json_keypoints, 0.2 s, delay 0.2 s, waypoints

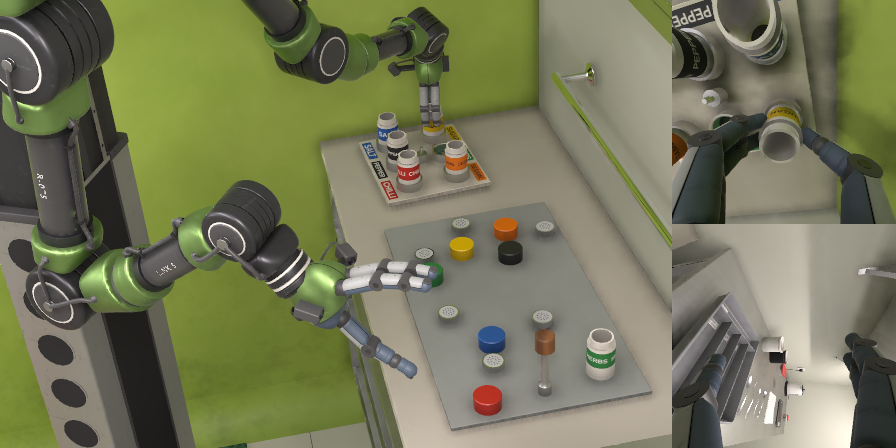R 531 -257 405, 98 -6 -20, 20 -2 98, 126, tips 0 -75 146, 12 74 147, -12 74 147. L 274 800 70, 1 -1 -100, -21 98 -2, 34, tips 0 24 143, 12 -26 146, -12 -27 146. Base. Camera 836 -1210 1246, -31 76 -57, 95 31 -10
{"right": {"points": [414.2, -249.4, 429.1, 516.6, -255.8, 333.2, 546.3, -258.3, 476.2], "thumb": [0.0, -74.9, 145.6], "index": [11.5, 73.7, 146.7], "middle": [-11.5, 73.7, 146.7]}, "left": {"points": [273.6, 801.8, 190.2, 268.8, 826.2, 69.8, 280.0, 773.8, 70.6], "thumb": [0.0, 24.2, 143.5], "index": [11.5, -25.8, 146.1], "middle": [-11.5, -27.1, 146.0]}, "base": [0.0, 0.0, 0.000]}

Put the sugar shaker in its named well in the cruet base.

{"right": {"points": [414.6, -249.2, 430.5, 515.8, -255.8, 333.2, 547.2, -259.0, 475.9], "index": [11.5, 73.6, 146.8], "middle": [-11.5, 73.6, 146.8]}, "left": {"points": [273.6, 801.6, 190.1, 269.6, 822.3, 69.7, 279.3, 777.3, 70.5], "thumb": [0.0, 25.4, 143.6], "index": [11.5, -26.8, 146.1], "middle": [-11.5, -28.1, 146.0]}, "base": [0.1, 0.1, 0.000]}
